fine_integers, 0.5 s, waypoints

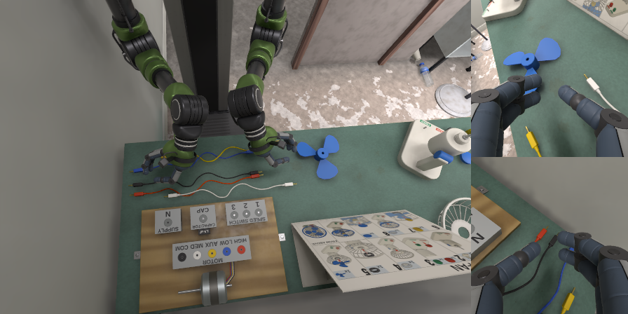R 519 -185 126, 24 -76 -60, -76 -54 37, 20, tips 0 -19 146, 12 18 147, -12 18 147. L 497 230 126, 18 78 -60, 79 -48 -38, 19, tips 0 19 145, 12 -17 146, -12 -17 146. Base. Camera 718 -8 776, -33 10 -94, 13 99 6
51945,-18534,12585,21549,-8792,7439,1965,0,-1912,14552,1152,1763,14651,-1152,1763,14651,49733,23002,12601,-21088,-9497,-7023,1936,0,1911,14539,1152,-1736,14612,-1151,-1735,14612,0,0,0

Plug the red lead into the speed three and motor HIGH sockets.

55170,-26519,4713,22223,-7605,7993,2012,0,-1919,14572,1152,1821,14655,-1152,1821,14655,53626,9652,6112,-23437,-7816,-7014,1954,0,1962,14533,1151,-1686,14586,-1151,-1686,14586,24,0,0
